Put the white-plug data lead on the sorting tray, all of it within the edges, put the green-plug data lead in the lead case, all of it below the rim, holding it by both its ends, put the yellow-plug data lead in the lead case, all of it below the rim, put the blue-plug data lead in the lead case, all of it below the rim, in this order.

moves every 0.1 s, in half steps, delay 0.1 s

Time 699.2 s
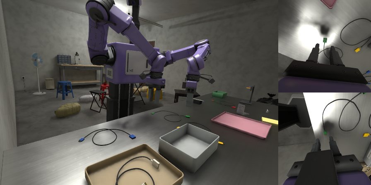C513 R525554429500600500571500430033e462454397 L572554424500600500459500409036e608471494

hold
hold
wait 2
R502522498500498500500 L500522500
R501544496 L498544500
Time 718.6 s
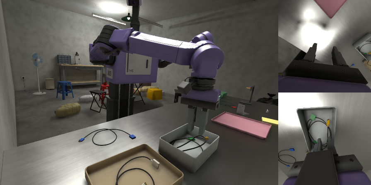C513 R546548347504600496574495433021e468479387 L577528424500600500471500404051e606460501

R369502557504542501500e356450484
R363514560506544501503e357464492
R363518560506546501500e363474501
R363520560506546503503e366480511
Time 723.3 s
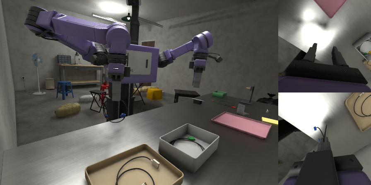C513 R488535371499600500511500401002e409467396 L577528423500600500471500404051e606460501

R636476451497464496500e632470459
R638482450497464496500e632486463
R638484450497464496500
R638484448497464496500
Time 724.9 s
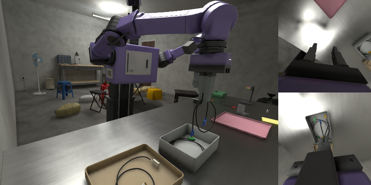C513 R552527348503600498565497424002e480474395 L577528423500600500471500404051e606460501

hold
hold
hold
hold
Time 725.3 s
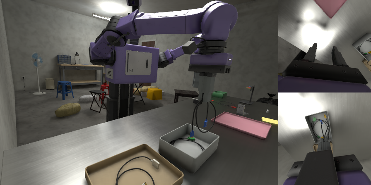C513 R552527348503600498565497424002e480474394 L577528423500600500471500404051e606460501

hold
hold
hold
R491514505503494504500
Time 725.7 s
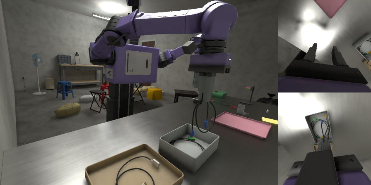C513 R552527348503600498565497424002e480474394 L577528423500600500471500404051e606460501

R483532510505490505500e484512486
R483564510505490505500
R487588508
R489602512
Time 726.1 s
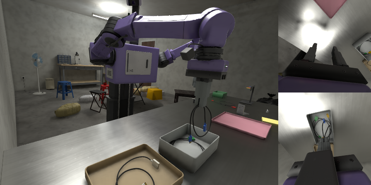C513 R549534349500600500568500427002e478477392 L577528423500600500471500404051e606460501

R488604518
R484598527
R478594533e465520479
R478588533
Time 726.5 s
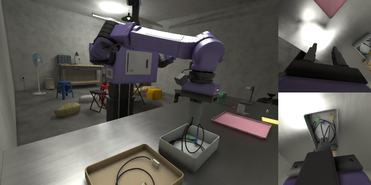C513 R547550352500600500568500427002e473480389 L577528423500600500471500404051e606460501

R482584529
R487576522
R492568517500500500513
R495548511
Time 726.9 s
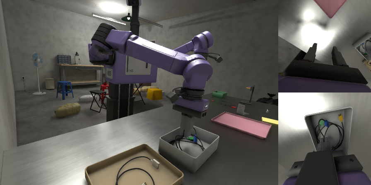C513 R545562356500600500568500427015e471484387 L577528423500600500471500404051e606460501

R497530506
hold
hold
hold
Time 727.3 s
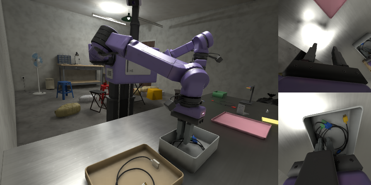C513 R544566357500600500568500427015e471485387 L577528423500600500471500404051e606460501

hold
hold
hold
R500480500
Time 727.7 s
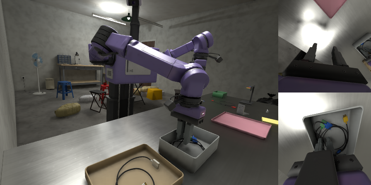C513 R544566357500600500568500427015e471485387 L577528423500600500471500404051e606460501

R500458500
R500422500e486464502
R495398505500496500511e478454501
R474388514500484500500
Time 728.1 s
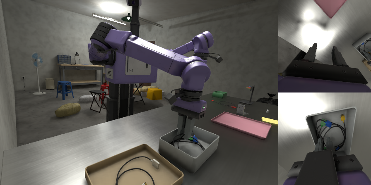C513 R545557357500600500568500427026e469481387 L577528423500600500471500404051e606460501

R447396524500468500516
R418420536500450500500
R399446542502440502508
R403468542502442502500e388482491
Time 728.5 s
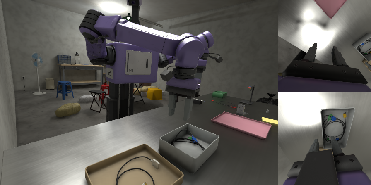C513 R532542362501600499584499446050e455472386 L577528423500600500471500404051e606460501

R418482536502452502500
R449490523500468502500
R472496514500482502500
hold
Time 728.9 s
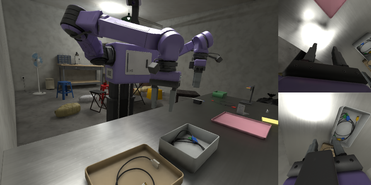C513 R524541365500600499592500462050e444471385 L577528423500600500471500404051e606460501

R496500503
hold
hold
hold
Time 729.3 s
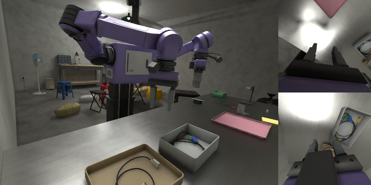C513 R524541366500600500593500463050e444471385 L577528423500600500471500404051e606460501

hold
hold
hold
hold
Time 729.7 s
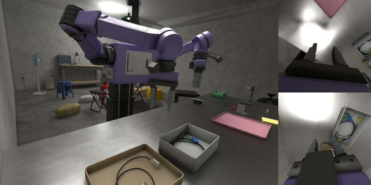C513 R524541366500600500593500463050e444471385 L577528423500600500471500404051e606460501

hold
hold
hold
hold
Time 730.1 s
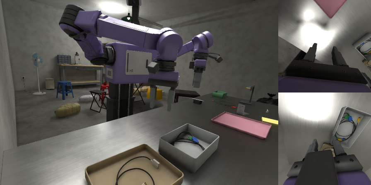C513 R524541366500600500593500463050e444471385 L577528423500600500471500404051e606460501

hold
hold
hold
hold
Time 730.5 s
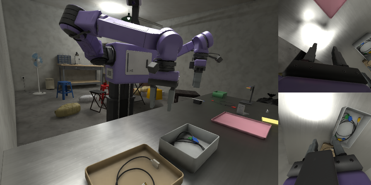C513 R524541366500600500593500463050e444471385 L577528423500600500471500404051e606460501

done
